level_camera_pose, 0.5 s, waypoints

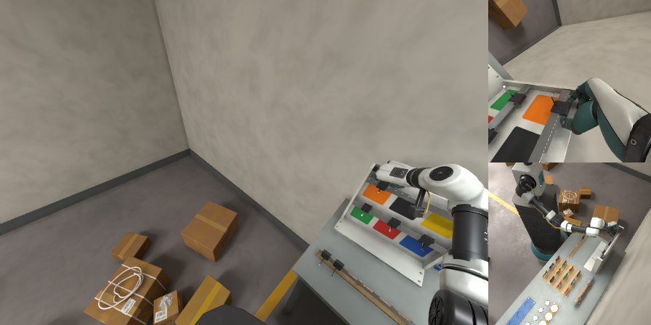R 537 443 460, 51 73 46, -68 1 74, 20, tips 14 23 124, 15 71 125, 6 45 64, -10 43 57, -22 42 51. Base. Camera 751, 0 60 80, 100 0 0
R634611365551573546432501574020t500500500i500500500m500500500r500500500l500500500 B500500500

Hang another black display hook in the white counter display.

R625611356551573546432501574021m500499507r500497507l500498505
